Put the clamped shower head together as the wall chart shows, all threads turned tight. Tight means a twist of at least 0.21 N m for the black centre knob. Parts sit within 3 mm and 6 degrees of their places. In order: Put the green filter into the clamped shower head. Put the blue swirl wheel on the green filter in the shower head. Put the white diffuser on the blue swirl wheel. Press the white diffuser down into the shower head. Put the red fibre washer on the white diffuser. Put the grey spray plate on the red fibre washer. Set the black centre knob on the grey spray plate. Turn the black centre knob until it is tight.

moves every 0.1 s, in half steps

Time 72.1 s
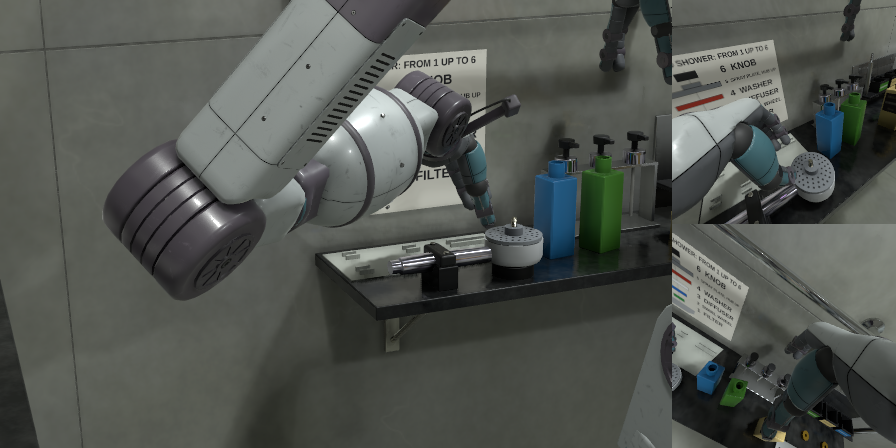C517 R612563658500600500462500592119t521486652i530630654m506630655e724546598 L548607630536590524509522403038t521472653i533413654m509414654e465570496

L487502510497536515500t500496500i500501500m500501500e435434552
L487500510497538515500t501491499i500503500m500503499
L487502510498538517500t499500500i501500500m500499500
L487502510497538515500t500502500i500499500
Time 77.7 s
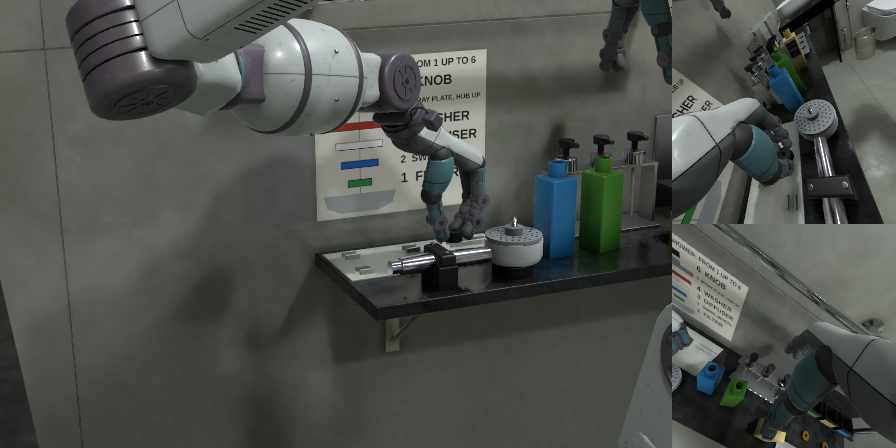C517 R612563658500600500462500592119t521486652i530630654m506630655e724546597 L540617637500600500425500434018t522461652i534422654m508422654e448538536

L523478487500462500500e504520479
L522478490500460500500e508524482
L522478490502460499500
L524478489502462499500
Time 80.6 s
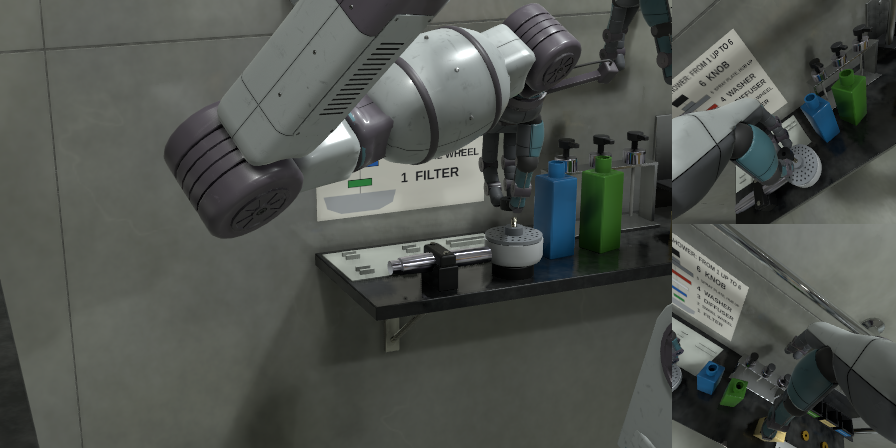C517 R612563658500600500462500592119t521486652i530630654m506630655e724546597 L560603627500600500527500404018t522461652i534422654m508422654e473568535

L506510499
L502516499e500500500
L500516500
L500512500
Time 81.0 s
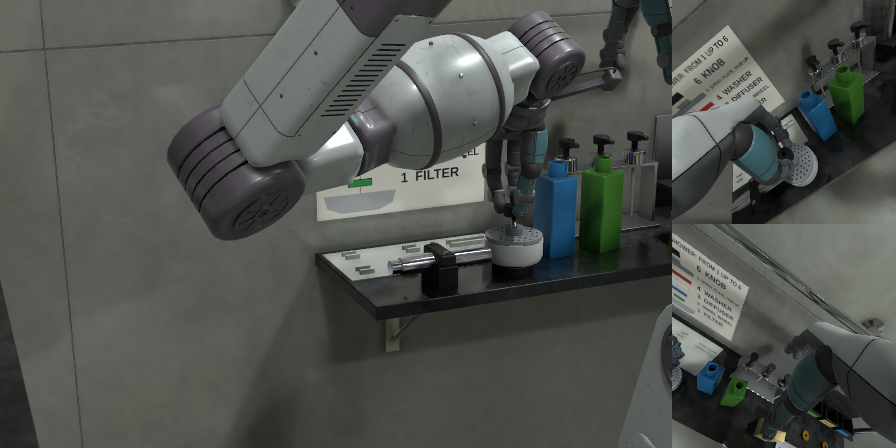C517 R612563658500600500462500592119t521486652i530630654m506630655e724546597 L561605626500600500527500404018t522461652i534422654m508422654e473569535

L500512500
L500510500
hold
L500502500
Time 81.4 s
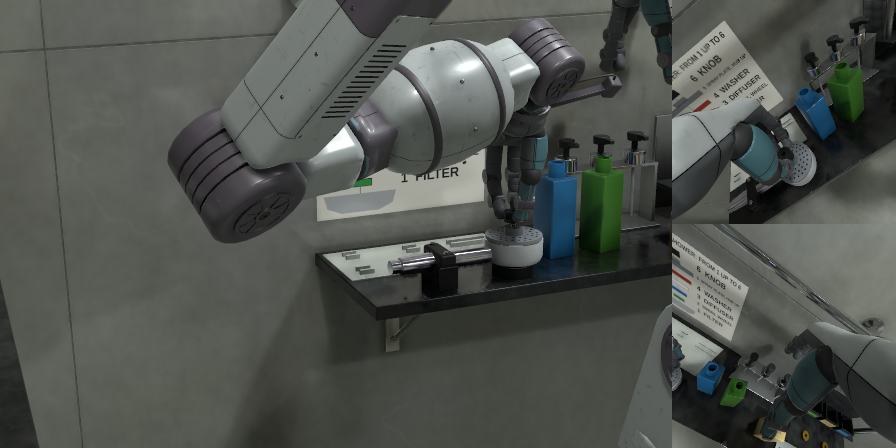C517 R612563658500600500462500592119t521486652i530630654m506630655e724546598 L561607626500600500527500404018t522461652i534422654m508422654e474569535

hold
hold
L500504500
L500506500500506500500
L499506498500542500500
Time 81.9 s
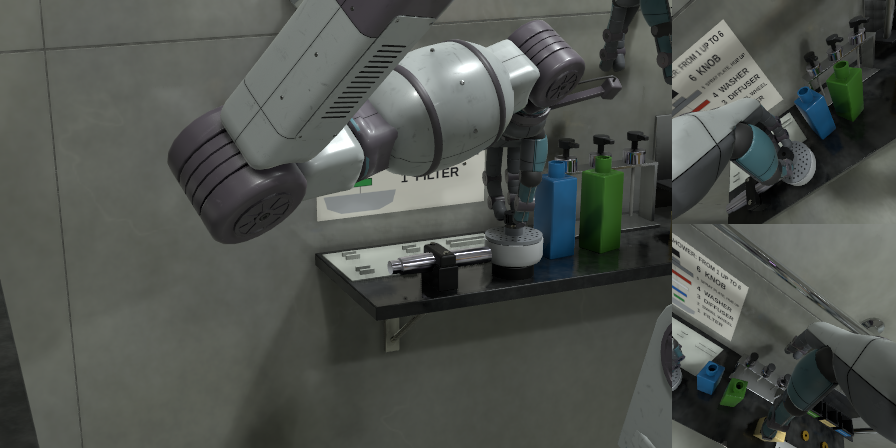C517 R612563658500600500462500592119t521486652i530630654m506630655e724546598 L561608626500600500525500403018t522461653i534422654m508423654e473569534

L497504499500582500500t500490497i499507498m500505498e416426489
L497504499500606500500t500497499i500502499m500502499
L496502497499596498500t500501500i500499500m500499500
L499502498498526497500e476472497
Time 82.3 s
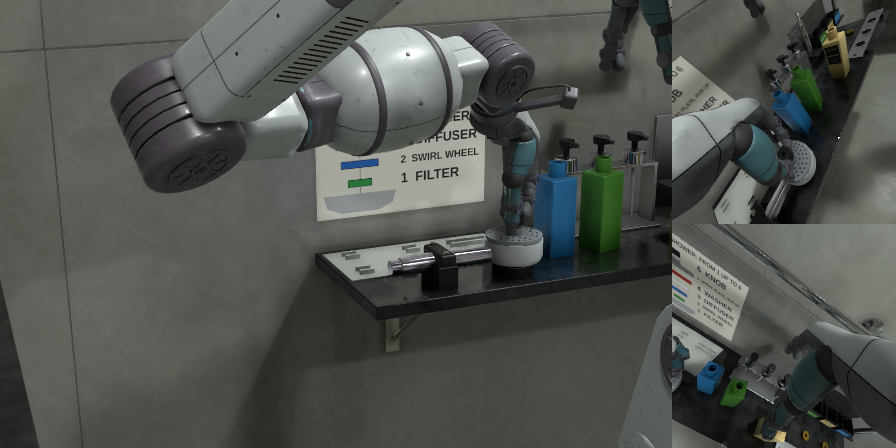C517 R611562658500600500462500592119t521486652i530630654m506630655e724546597 L560608627498600501472500404019t522461652i534422654m508422654e458554535

L500502500500448496500t500501500i500499500m500499500
L503502498501400497500t500501500m500499500e581592494
L503500498502396499500t500503500i500497500m500496500
L501498502501430502500t500504500i499496500m500495500
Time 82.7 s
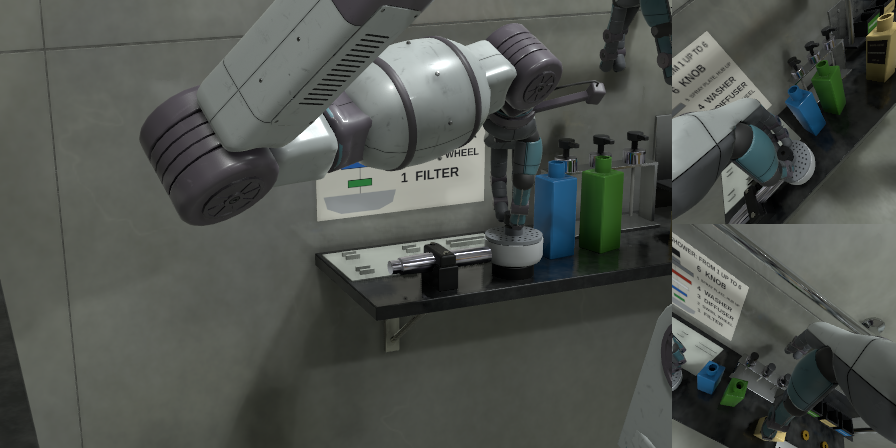C517 R612563658500600500462500592119t521486652i530630654m506630655e724547597 L561609626501600500514500401024t521463653i534419654m508420654e469566533

Li499496500
L497498502500492504500i500498500
Lt500502500
hold
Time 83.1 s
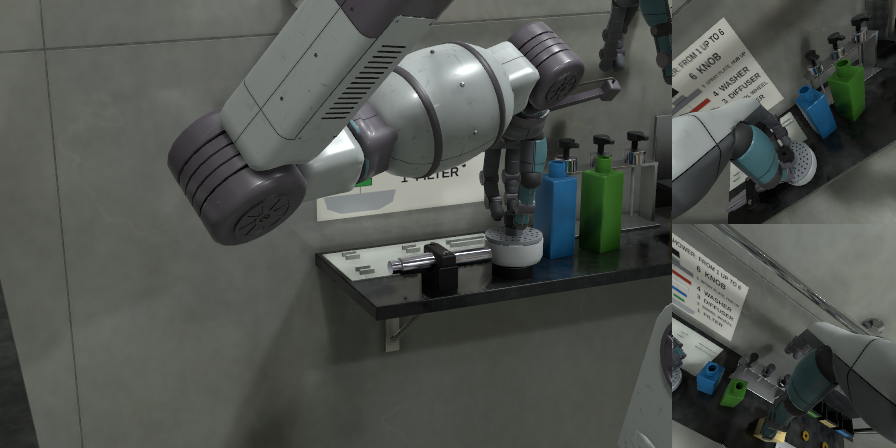C517 R611563658500600500462500592119t521486652i530630654m506630655e724546598 L560608626500600500527500404031t521467653i534416654m508416654e474570534

Lm501500500
hold
L491500512
L471500530e483484507
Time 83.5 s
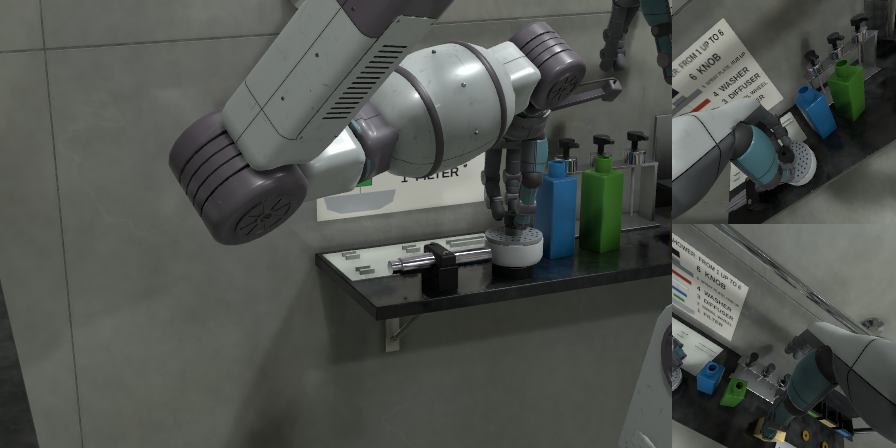C517 R612563658500600500462500592119t521486652i530630654m506630655e724546598 L560608627499600500527500404032t521468653i534416654m509416654e474570534

L461498545
L468498550t500498500
L493500545502500499500t502491499
L522500536t505489499
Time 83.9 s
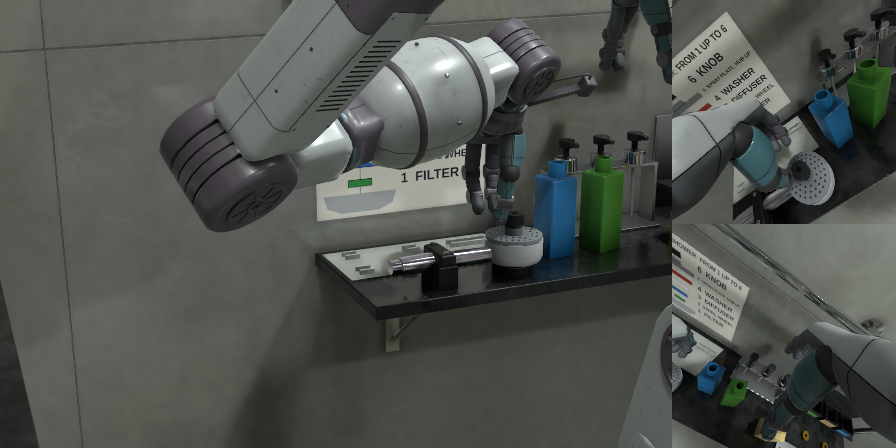C517 R611562658500600500462500592119t521486652i530630654m506630655e724546598 L554608635500600500527500404039t515474653i534416654m509416654e472567537

L546500520t508490500
L564500503e541516532
L561500482t510501501
L539502460t506506502
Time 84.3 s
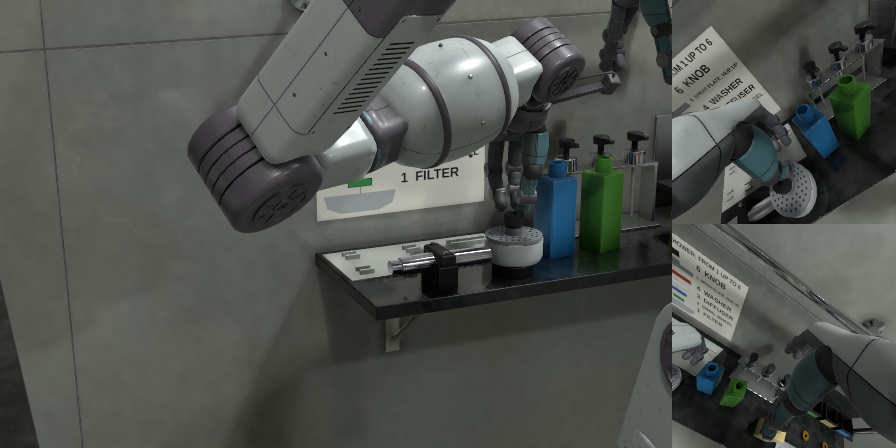C517 R611563658500600500462500592119t521486652i530630654m506630655e724546597 L563608637500600500527500404026t522462652i534416654m509416654e479569542

L502500455t500505501
L471498464t497505500
L450500484t496503500
L448502506e462478480
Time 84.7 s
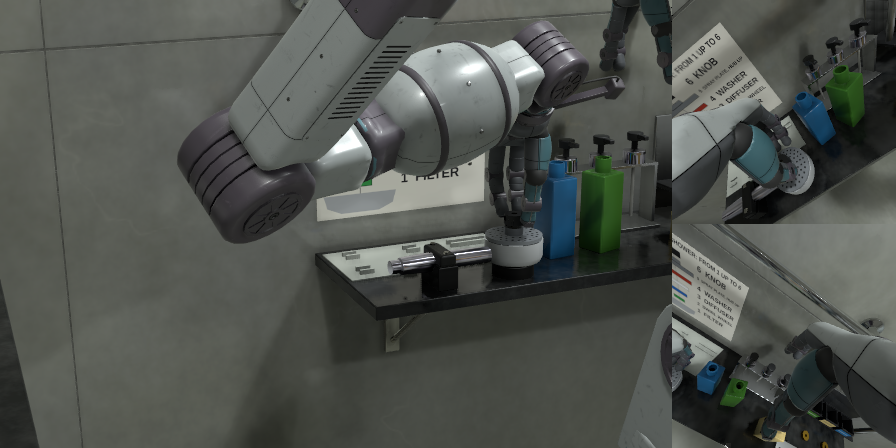C517 R611562658500600500462500592119t521486652i530630654m506630655e724546597 L561608629500600501527501404035t525471654i534416654m509416654e475570536

L455502525
L466500542t495492499
L490502544t498487498
L520500539t502486498
